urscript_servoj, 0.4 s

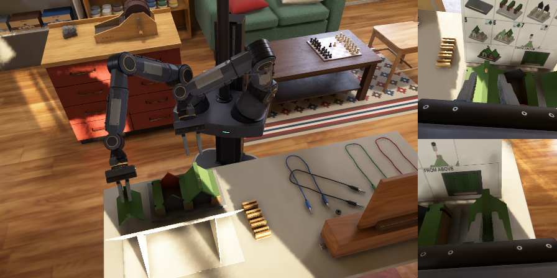R joints 14 47 5 82 52 17 84, 693 -208 96, 67 40 -63, 51 -86 0, 15. L joints -25 39 25 96 100 -77 109, 521 20 238, 64 34 -69, 48 -88 0, 36. Torso joints 484. Base. Camera 1318 341 1148, -68 -22 -70, -27 96 -4
servoj([0.2381, 0.8219, 0.0873, 1.4304, 0.9111, 0.2972, 1.4621]) # right
rq_move(220) # right
servoj([-0.4394, 0.6859, 0.4422, 1.6701, 1.7487, -1.3422, 1.9004]) # left
rq_move(171) # left
set_torso([0.484])
set_base([0.000, 0.000, 0.0000])

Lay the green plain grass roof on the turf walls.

servoj([0.0979, 0.7117, -0.0556, 1.4393, 0.8498, 0.3817, 1.6378]) # right
rq_move(255) # right
servoj([-0.3094, 0.5731, 0.4243, 1.7791, 1.7056, -1.1992, 1.8343]) # left
rq_move(139) # left
set_base([0.000, 0.000, -0.0004])
